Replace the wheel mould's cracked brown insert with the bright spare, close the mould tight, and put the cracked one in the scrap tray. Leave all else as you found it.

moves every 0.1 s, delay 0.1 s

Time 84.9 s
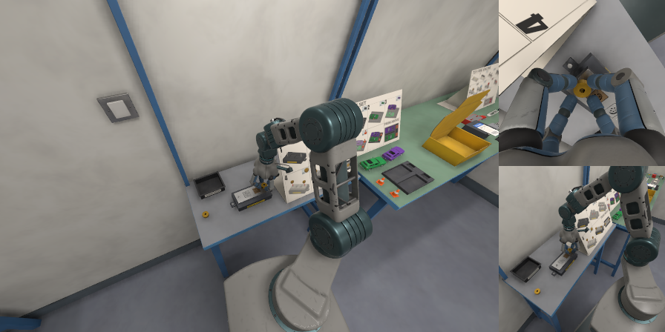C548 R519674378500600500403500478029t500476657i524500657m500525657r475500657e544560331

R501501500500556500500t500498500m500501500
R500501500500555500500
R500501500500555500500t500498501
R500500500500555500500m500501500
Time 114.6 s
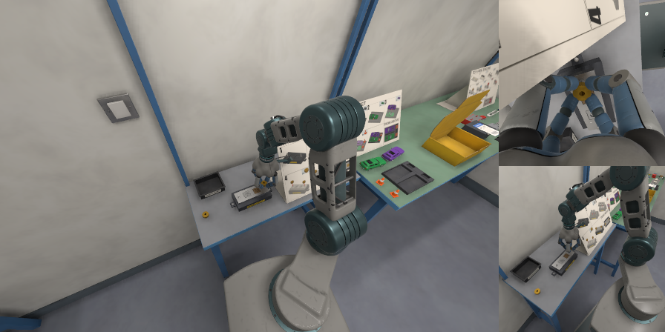C548 R518670377500600500437500422022t500480657i520500657m500521657r479500657e543558329

R468497484500517500500t500513494i482500490m500480489r519500490
R456499479500522500500i481500489m500479488r520500489
R448500476500526500500e475501496
R445500475500528500500i481500490
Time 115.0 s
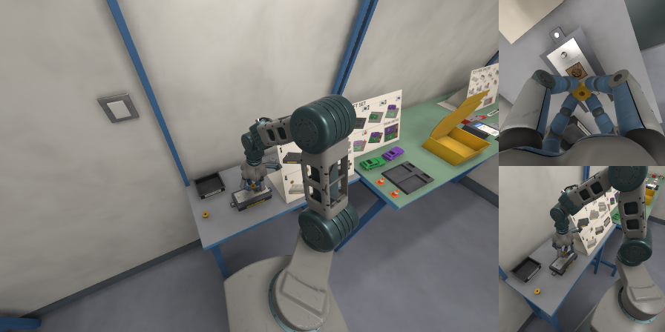C548 R501669369500600501417501444021t500480657i520500656m500521656r479500657e536557326

R446500474499528500500
R446501474499528500500
R450506476500525500500
R459514480500521501500
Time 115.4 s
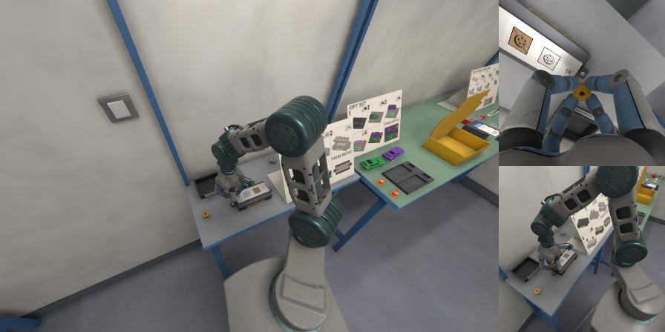C548 R478670358501600500402501481021t500480657i520500656m500521656r480500657e522558325

R471522486500515501500
R485529493500509501500
R494530497500504501500
R499527499
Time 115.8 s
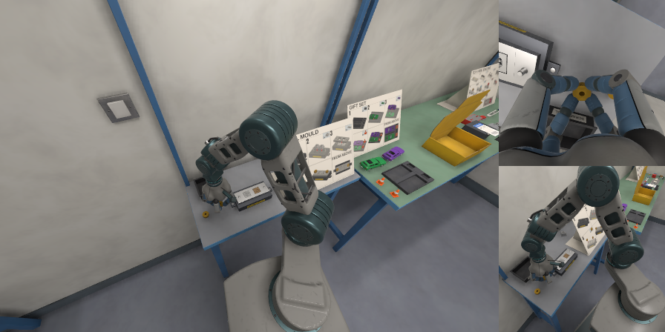C548 R470682354500600500400500497021t500480657i520500656m500521656r480500656e510562328

R500520500
R501512500500500500500
R501506500
Rt500509496i488500494m500486493r513500494
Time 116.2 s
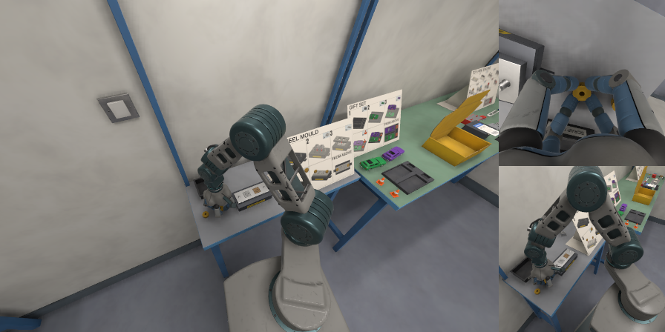C548 R470688354500600500400500497021t500480657i520500656m500520656r480500656e507565330

Ri487500494m500485492r514500493
Rt500511495i484500492m500482491r516500492
Rt500512494i482500491m500480489r518500490
R500500500t500513494i481500490m500479489r519500490
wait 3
Rt500511495i484500492m500482491r517500492
Rt500505498i493500497m500492497r507500497
Rt500499500i501500500m500501500r499500500
Rt500497500i503500500m500503500r497500500
Rt500495500i505500500m500505500r496500500
Rt500493500i506500500m500506500r494500500
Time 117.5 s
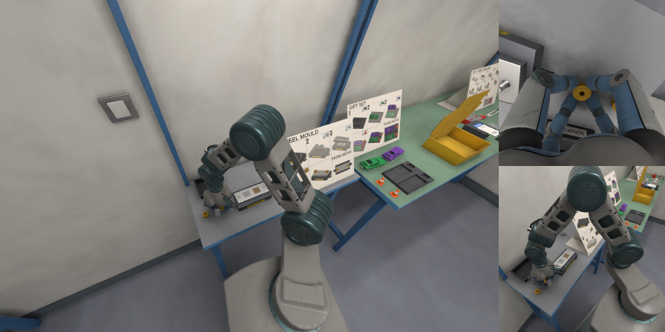C548 R470687354500600500400500497026t500478657i522500657m500523657r477500657e507565330

hold
Ri503500501
Ri502500501m500501501
R500497500r499500501
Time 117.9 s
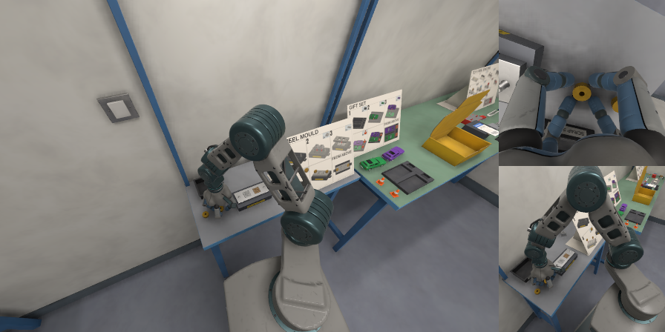C548 R470688354500600500400500497038t500471657i528500657m500528657r472500657e507565330

R500492500
R500483500
R500474500
R504467502501501500500
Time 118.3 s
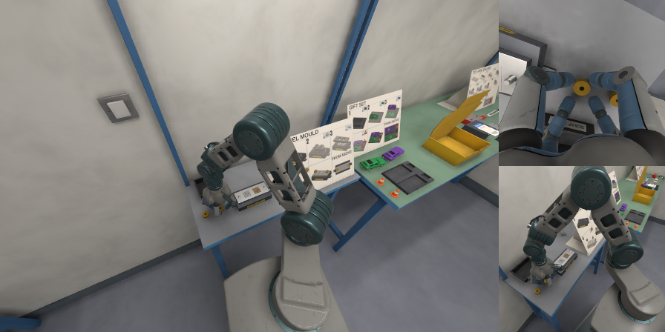C548 R470681354500600500400500497038t500471657i528500657m500528658r471500658e511562328

R510465504502503501500
R522471508505506502500
R534479513508510503500
R545489517511513504500
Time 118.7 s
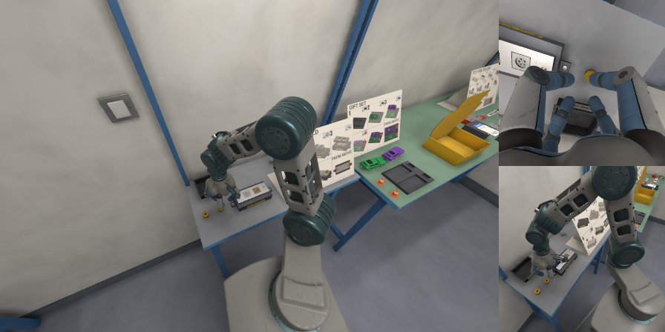C548 R478668357497600508400497506038t500471657i528500658m500528658r471500658e525555322

R552496520512515505500
R552499519512515506500
R547500518511513506500e537498487
R535500513508510505500e528502491
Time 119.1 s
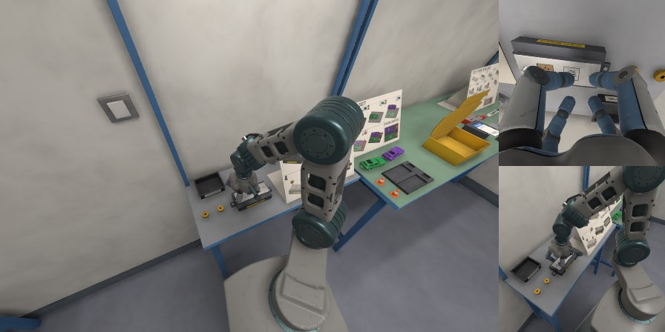C548 R499667366492596526404486525038t500471657i528500658m500528658r471500658e541553315

R523500508505506503500e518501493
R510500504502503501500
hold
hold
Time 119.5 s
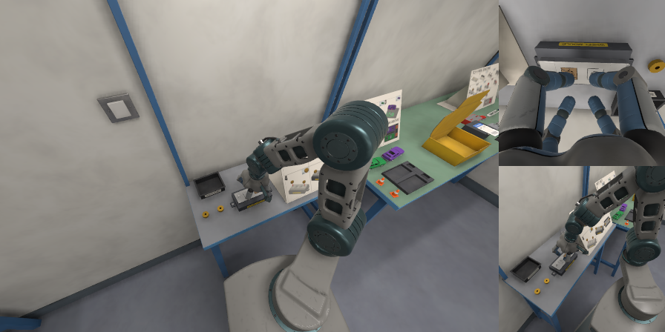C548 R505667369491595530406482530038t500471657i528500658m500528658r471500658e546553314

hold
R500501501498500499500t500496501i504500500m500504500r496500500
R499503503494500498500t500484501i516500500m500516500r484500500
R498508505487500497500t500473500i527500500m500527500r473500500
R498511507482500495500
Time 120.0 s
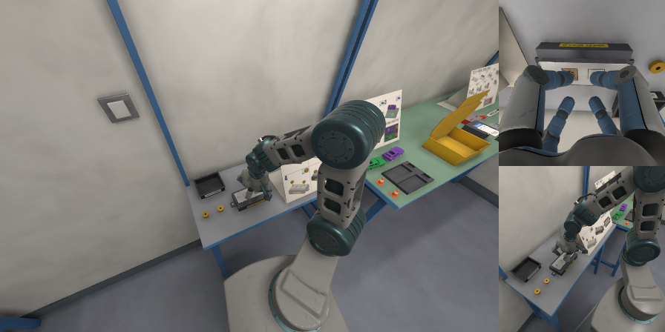C548 R505668369493597524406486531055t500462658i536500658m500536658r463500658e543555318

R499514507483500495500
R499515505486500496500
R499515502492500498500
R500514501497500499500
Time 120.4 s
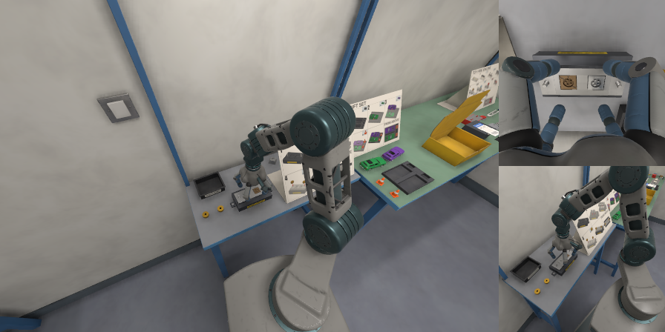C548 R505674371500600502405499533092t500444657i555500658m500555658r444500658e536559329

R500512500499500500500
R500510500
R500507501
R500504500
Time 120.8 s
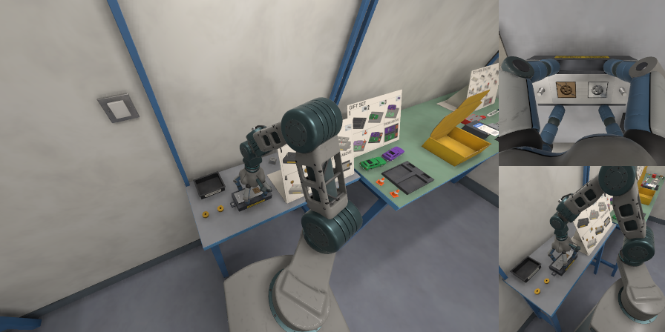C548 R505679371500600500405500533092t500444657i556500658m500555658r444500658e534561332

hold
hold
hold
Rt500512500i488500500m500488500r512500500
hold
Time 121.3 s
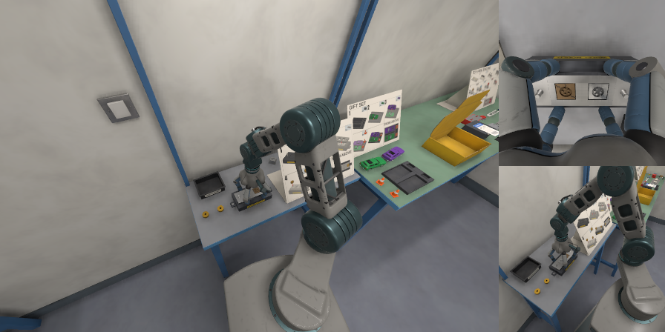C548 R505680371500600500405500533089t500446657i554500658m500554658r446500658e534561332

Rt500512500i488500500m500488500r512500500
Rt500503499i494500498m500493498r506500498
Rt500512497i481500495m500480495r519500495
Rt500520494i468500489m500467489r532500489
R500499500t500523493i465500488m500465488r534500488
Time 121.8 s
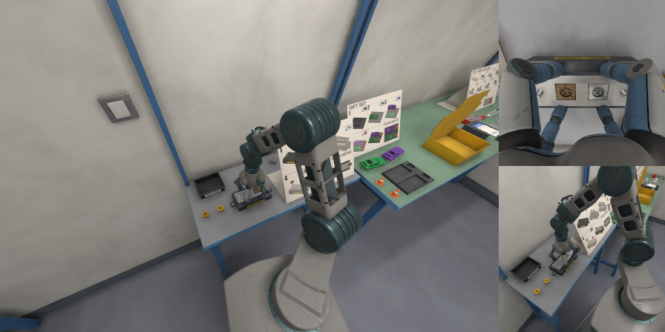C548 R505680371500600500405500533078t500451657i549500657m500549658r452500657e534561332

R500496500i466500489r533500489
R500491500t500521494i467500489
R500484500
R500480500
R499477499
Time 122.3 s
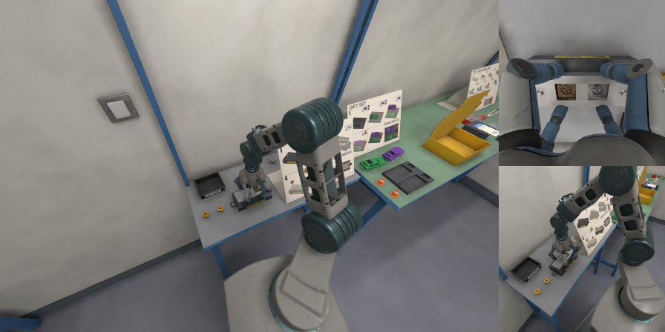C548 R505676371500600500405500533078t500451657i549500657m500548657r452500657e536559330

R495480494
R489486486
R480493475
R472496466
